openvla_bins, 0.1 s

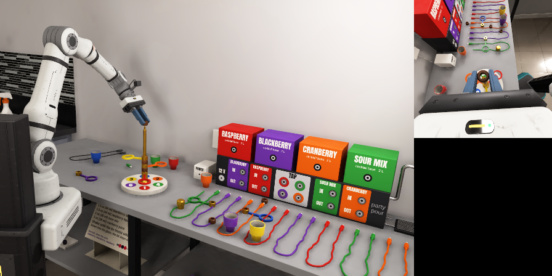R -276 -74 1581, 56 82 -7, -43 22 -88, 26. Base. Camera 1518, 5 -97 -26

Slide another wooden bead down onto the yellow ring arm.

128 132 129 128 128 128 2 128 128 128
